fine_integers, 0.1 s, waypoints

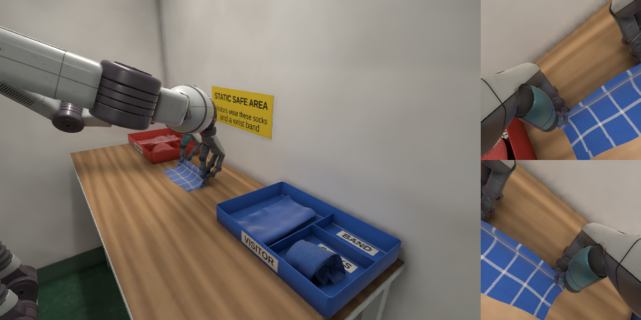R 732 -108 43, -43 -4 -90, 90 8 -43, 0, tips 20 48 153, 31 63 155, 6 61 154. L 734 90 44, -43 3 -90, -90 6 43, 0, tips 21 -47 154, 30 -64 155, 6 -60 153. Base. Camera 274 -976 477, 55 75 -36, 81 -59 1
73192,-10829,4308,-18966,-20697,4680,0,2030,4780,15294,3051,6259,15485,556,6119,15381,73379,8952,4423,19169,-20474,-4584,0,2104,-4748,15356,2990,-6399,15526,559,-5997,15289,0,0,0

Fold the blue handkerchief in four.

73574,-10896,4283,-18992,-20611,4571,148,2188,4146,15138,2975,7417,15500,544,7728,15463,73575,9021,4392,19124,-20435,-4617,70,2197,-4165,15196,2982,-7471,15543,541,-7645,15463,-37,28,0
